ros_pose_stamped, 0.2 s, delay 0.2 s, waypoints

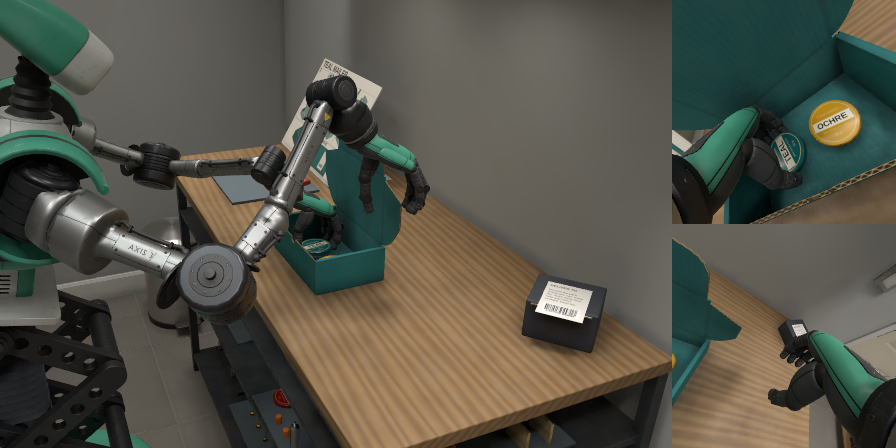R 606 -300 1015, 0 0 -100, 98 -18 0, 52, tips 15 13 124, 21 80 125, 4 80 125, -13 81 122, -28 83 109. L 603 -5 800, -1 0 -100, -100 -2 1, 66, tips 15 -2 124, 21 -83 125, 4 -84 126, -13 -78 122, -28 -81 109. Base. Camera 91 -1202 1452, 38 82 -42, 91 -42 1
right_pose: {position: {x: 0.6055, y: -0.3001, z: 1.0145}, orientation: {x: -0.767, y: -0.642, z: -0.002, w: 0.000}}
right_gripper: {position: 0.0524}
right_thumb: {thumb_x: 0.0148, thumb_y: 0.0129, thumb_z: 0.1244}
right_index: {index_x: 0.0211, index_y: 0.0801, index_z: 0.1253}
right_middle: {middle_x: 0.0039, middle_y: 0.0805, middle_z: 0.1255}
right_ring: {ring_x: -0.0127, ring_y: 0.0806, ring_z: 0.1217}
right_little: {little_x: -0.0276, little_y: 0.0829, little_z: 0.1094}
left_pose: {position: {x: 0.6030, y: -0.0046, z: 0.8002}, orientation: {x: 0.712, y: -0.702, z: -0.005, w: 0.002}}
left_gripper: {position: 0.0664}
left_thumb: {thumb_x: 0.0146, thumb_y: -0.0022, thumb_z: 0.1242}
left_index: {index_x: 0.0209, index_y: -0.0830, index_z: 0.1252}
left_middle: {middle_x: 0.0043, middle_y: -0.0843, middle_z: 0.1255}
left_ring: {ring_x: -0.0126, ring_y: -0.0784, ring_z: 0.1215}
left_little: {little_x: -0.0279, little_y: -0.0807, little_z: 0.1093}
base: {forward: 0.0000, left: 0.0000, turn_left: 0.000}

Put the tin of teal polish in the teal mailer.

right_pose: {position: {x: 0.6056, y: -0.3003, z: 1.0144}, orientation: {x: -0.767, y: -0.642, z: -0.002, w: 0.000}}
right_gripper: {position: 0.0523}
right_thumb: {thumb_x: 0.0143, thumb_y: 0.0127, thumb_z: 0.1241}
right_index: {index_x: 0.0210, index_y: 0.0804, index_z: 0.1257}
right_middle: {middle_x: 0.0039, middle_y: 0.0806, middle_z: 0.1255}
right_ring: {ring_x: -0.0126, ring_y: 0.0812, ring_z: 0.1217}
right_little: {little_x: -0.0276, little_y: 0.0830, little_z: 0.1094}
left_pose: {position: {x: 0.6033, y: -0.0049, z: 0.7963}, orientation: {x: 0.713, y: -0.702, z: -0.004, w: 0.002}}
left_gripper: {position: 0.0622}
left_thumb: {thumb_x: 0.0147, thumb_y: -0.0027, thumb_z: 0.1243}
left_index: {index_x: 0.0208, index_y: -0.0822, index_z: 0.1251}
left_middle: {middle_x: 0.0042, middle_y: -0.0839, middle_z: 0.1253}
left_ring: {ring_x: -0.0126, ring_y: -0.0786, ring_z: 0.1214}
left_little: {little_x: -0.0277, little_y: -0.0810, little_z: 0.1094}
base: {forward: 0.0000, left: -0.0002, turn_left: 0.000}
